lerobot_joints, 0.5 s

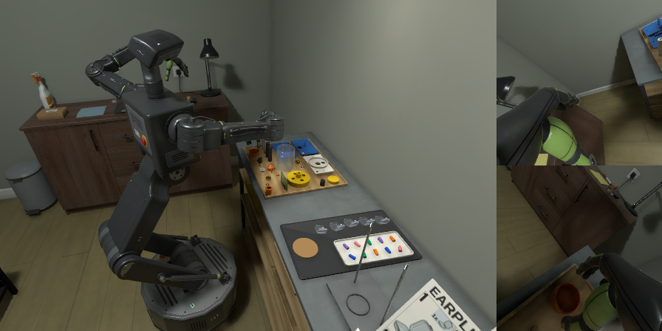R joints 81 11 -101 67 113 -45 -46, 513 70 65, 1 0 -100, 3 100 0, 71, tips 15 3 124, 24 90 126, 6 90 125, -10 40 66, -22 39 60. L joints 62 115 -34 112 109 -75 7, 314 483 385, 0 0 -100, -100 0 0, 96, tips 15 12 123, 21 -106 124, 4 -106 125, -13 -107 122, -28 -104 102. Torso joints 393. Base. Camera -307 -1000 815, 49 68 -55, 80 -60 -3
{"right_j1.pos": 81.1, "right_j2.pos": 11.4, "right_j3.pos": -101.1, "right_j4.pos": 66.9, "right_j5.pos": 112.8, "right_j6.pos": -44.7, "right_j7.pos": -45.6, "right_grip.pos": 74, "right_thumb_x.pos": 14.9, "right_thumb_y.pos": 3.5, "right_thumb_z.pos": 124.2, "right_index_x.pos": 23.6, "right_index_y.pos": 90.0, "right_index_z.pos": 125.6, "right_middle_x.pos": 6.2, "right_middle_y.pos": 89.9, "right_middle_z.pos": 125.1, "right_ring_x.pos": -9.8, "right_ring_y.pos": 40.0, "right_ring_z.pos": 66.5, "right_little_x.pos": -21.6, "right_little_y.pos": 39.3, "right_little_z.pos": 59.9, "left_j1.pos": 61.6, "left_j2.pos": 114.9, "left_j3.pos": -34.3, "left_j4.pos": 111.9, "left_j5.pos": 108.7, "left_j6.pos": -75.2, "left_j7.pos": 7.0, "left_grip.pos": 100, "left_thumb_x.pos": 15.0, "left_thumb_y.pos": 12.0, "left_thumb_z.pos": 123.1, "left_index_x.pos": 21.1, "left_index_y.pos": -105.6, "left_index_z.pos": 124.2, "left_middle_x.pos": 4.0, "left_middle_y.pos": -106.2, "left_middle_z.pos": 125.3, "left_ring_x.pos": -12.6, "left_ring_y.pos": -106.9, "left_ring_z.pos": 121.5, "left_little_x.pos": -28.2, "left_little_y.pos": -104.4, "left_little_z.pos": 102.2, "t1.pos": 393.2, "forward.pos": 0.0, "left.pos": 0.0, "turn_left.pos": 0.0}

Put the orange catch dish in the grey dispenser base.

{"right_j1.pos": 79.8, "right_j2.pos": 11.3, "right_j3.pos": -101.0, "right_j4.pos": 66.2, "right_j5.pos": 112.4, "right_j6.pos": -44.3, "right_j7.pos": -46.4, "right_grip.pos": 75, "right_thumb_x.pos": 15.0, "right_thumb_y.pos": 3.4, "right_thumb_z.pos": 124.1, "right_index_x.pos": 23.5, "right_index_y.pos": 90.4, "right_index_z.pos": 124.8, "right_middle_x.pos": 6.2, "right_middle_y.pos": 90.5, "right_middle_z.pos": 125.0, "right_ring_x.pos": -9.9, "right_ring_y.pos": 40.0, "right_ring_z.pos": 66.0, "right_little_x.pos": -21.4, "right_little_y.pos": 39.0, "right_little_z.pos": 59.7, "left_j1.pos": 61.6, "left_j2.pos": 114.9, "left_j3.pos": -34.3, "left_j4.pos": 111.9, "left_j5.pos": 108.7, "left_j6.pos": -75.2, "left_j7.pos": 7.0, "left_grip.pos": 100, "left_thumb_x.pos": 15.0, "left_thumb_y.pos": 12.0, "left_thumb_z.pos": 123.1, "left_index_x.pos": 21.1, "left_index_y.pos": -105.6, "left_index_z.pos": 124.2, "left_middle_x.pos": 4.0, "left_middle_y.pos": -106.2, "left_middle_z.pos": 125.3, "left_ring_x.pos": -12.6, "left_ring_y.pos": -106.9, "left_ring_z.pos": 121.5, "left_little_x.pos": -28.2, "left_little_y.pos": -104.3, "left_little_z.pos": 102.2, "t1.pos": 393.2, "forward.pos": 0.0, "left.pos": -0.1, "turn_left.pos": 0.0}
